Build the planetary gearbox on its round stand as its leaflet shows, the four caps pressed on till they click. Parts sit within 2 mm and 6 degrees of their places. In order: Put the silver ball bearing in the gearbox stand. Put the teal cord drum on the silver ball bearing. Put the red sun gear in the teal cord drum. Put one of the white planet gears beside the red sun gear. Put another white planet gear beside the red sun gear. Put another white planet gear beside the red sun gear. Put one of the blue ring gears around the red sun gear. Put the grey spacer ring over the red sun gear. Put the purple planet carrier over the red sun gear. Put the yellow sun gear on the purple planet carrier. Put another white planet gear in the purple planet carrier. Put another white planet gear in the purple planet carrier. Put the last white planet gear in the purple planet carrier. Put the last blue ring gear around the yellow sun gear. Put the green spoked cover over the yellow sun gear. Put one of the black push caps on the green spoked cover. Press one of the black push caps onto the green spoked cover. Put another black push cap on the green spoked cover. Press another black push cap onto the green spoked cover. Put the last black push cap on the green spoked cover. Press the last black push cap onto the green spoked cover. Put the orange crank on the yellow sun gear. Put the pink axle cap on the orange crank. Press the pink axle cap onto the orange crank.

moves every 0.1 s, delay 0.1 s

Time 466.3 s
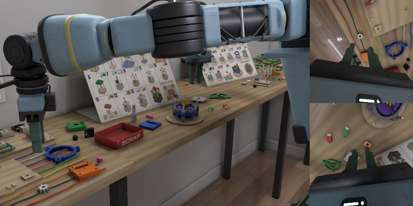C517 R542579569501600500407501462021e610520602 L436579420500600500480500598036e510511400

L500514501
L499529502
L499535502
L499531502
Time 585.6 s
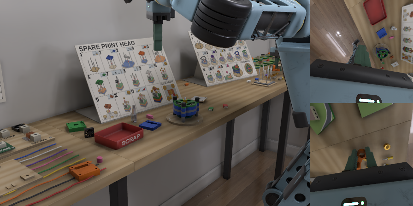C517 R684597724500600500569500427023e695511655 L503534482500600500484500599000e533507417

R493445492500512500500
R487442487500518500500
R476449477499522500500e518489484
R466461467499524500500
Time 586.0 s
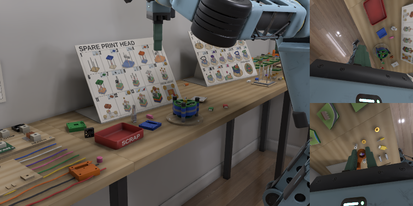C517 R679574719500600501552501415023e703504649 L503534482500600500484500599000e533507417

R458477459499524500500
R454492454499524501500
R452501453499522501500e505496494
R452504452499521501500
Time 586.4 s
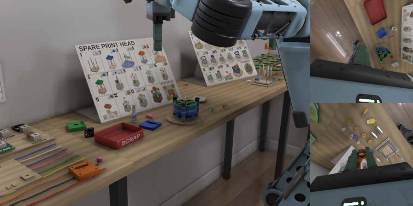C517 R661565702501600501519501402023e709500643 L503534482500600500484500599000e533506417

R452505452499521501500e496501504
R452506452499521501500e491502509
R451506452498520501500e486504514
R452506453498520501500e483506517
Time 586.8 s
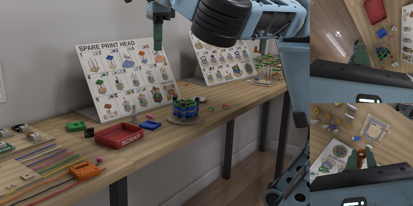C517 R641568682501600501489501401023e708500644 L503534482500600500484500599000e533507417

R453505453499520501500e477508520
R453505453499520500500e470509524
R453505453499521500500e464512526
R453505454499521500500
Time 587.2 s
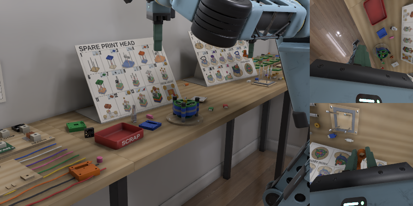C517 R620570662500600500460500408023e698503653 L503534482500600500484500599000e533507417

R454505453499520500500
R454504454500520500500
R454505454500521500500e436518520
R453505454499521501500
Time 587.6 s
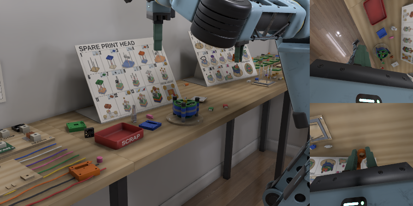C517 R600572642500600500435501424023e676511664 L503534482500600500484500599000e533507417

R453504453499521501500
R454505453499521500500
R453504454500520500500
R453505454500520500500e427514486
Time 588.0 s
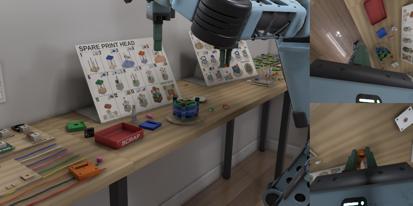C517 R580574622500600500415500447023e645519668 L503534482500600500484500599000e533507417

R453505453500521500500e431511480
R453504453499521500500e435511474
R454505453499520500500e440511469
R454505454500520501500
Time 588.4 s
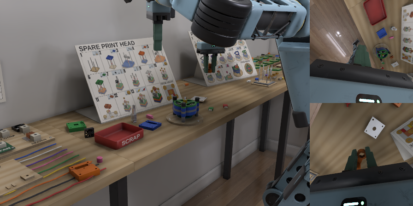C517 R559576602501600500403501475023e615524660 L503534482500600500484500599000e533506417

R453504454500520501500
R454505454500520501500
R458504458500518501500
R465503465500515501500
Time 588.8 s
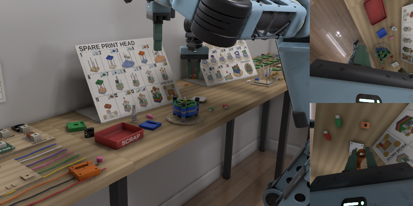C517 R539578583500600500400500505023e591528642 L503534482500600500484500599000e533506417

R479502480499509501500
hold
hold
R501500501500500500500
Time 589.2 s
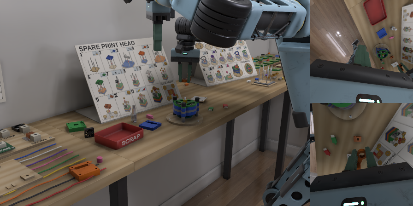C517 R531579575499600500401499516023e583529632 L503534482500600500484500599000e533506417

R500500500
B499504500
B496510500
B494516500
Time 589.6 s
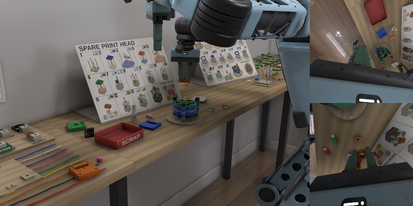C517 R531579575500600500401500516023e583529631 L503534482500600500484500599000e533506416

B492522500
B490528501
B488531501
B488533500
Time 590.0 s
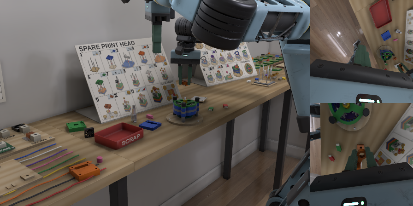C517 R530579564500600500401500516023e582529622 L502534470500600500484500599000e532506407

B487534500
B487534500
B488532501
B490528501
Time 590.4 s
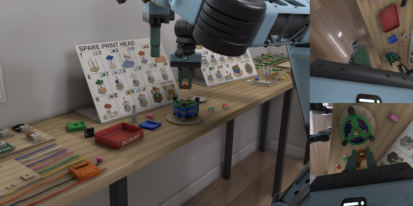C517 R529579548500600500401500516023e581529606 L501534454500600500484500599000e531506391

B492523500
B494518500
B496512500
hold
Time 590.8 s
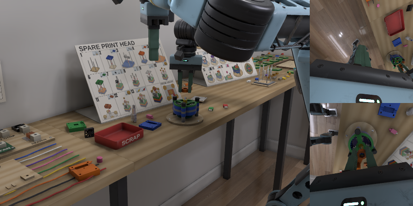C517 R528579537500600500401500515023e580529595 L500534444500600500483500599000e530506380

hold
hold
hold
hold
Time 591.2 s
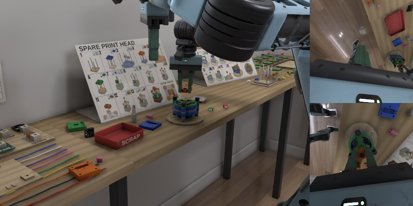C517 R528579538500600500401500516023e580529594 L500534444500600500484500599000e530506379

hold
hold
hold
R500505501
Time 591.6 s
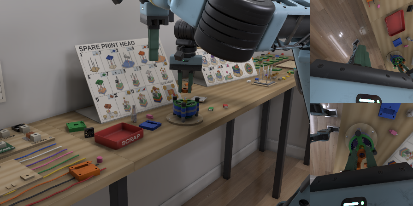C517 R528579537500600500401500515023e580529594 L500534444500600500483500599000e530506379

R500509502
R500507502
R500502501
hold
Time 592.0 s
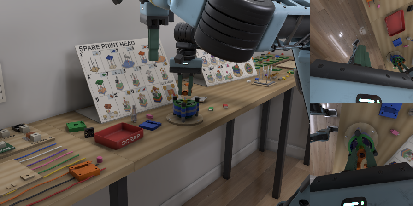C517 R528582538500600500401500515023e580530594 L500534444500600500483500599000e530507378

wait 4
R500499500
hold
hold
hold
R501507499500499500500
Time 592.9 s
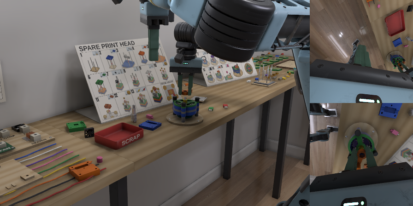C517 R529581538500600500401500515023e580530594 L500534444500600500483500599000e530506378

R501514498500498500500
R501511499
hold
hold
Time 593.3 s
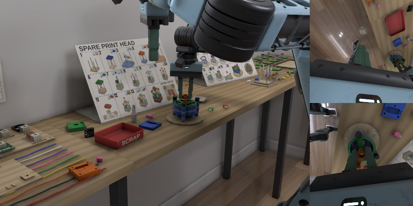C517 R529585537500600500401500514023e581532594 L500534444500600500483500599000e530507378

hold
R500502499
R500504499
R500506500
R500506500
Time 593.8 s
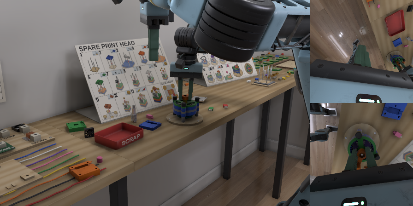C517 R529586537500600500401500514023e581533593 L500534444500600500483500599000e530506378

R500507500
R500509500
R500500500
hold
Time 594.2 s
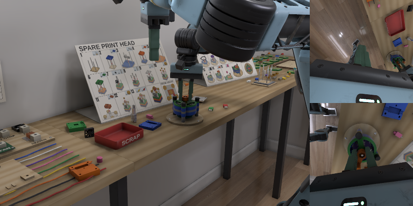C517 R529586537499600500401499514023e581533593 L501534444500600500483500599000e530506378

hold
hold
hold
hold
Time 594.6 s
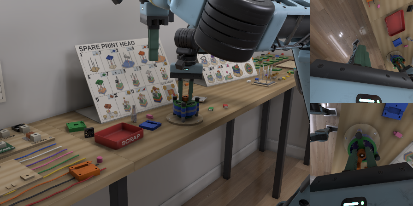C517 R529586537500600500401500514023e581533593 L500534444500600500483500599000e530507379

R499501501
R499502501
R499503501
R499504500
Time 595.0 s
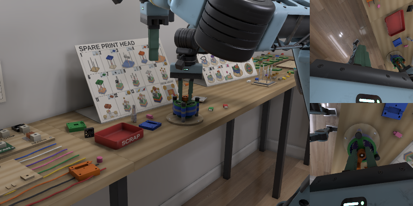C517 R529586537500600500401500514023e581533593 L500534444500600500483500599000e530506378

R499504499
R500504499
R501504499
R501504500
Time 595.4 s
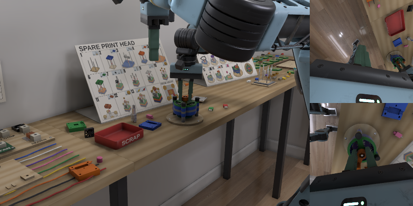C517 R529586537500600500401500514023e581533593 L501534444500600500483500599000e530506378

R501504501
hold
R500504501
hold
R500504500
hold
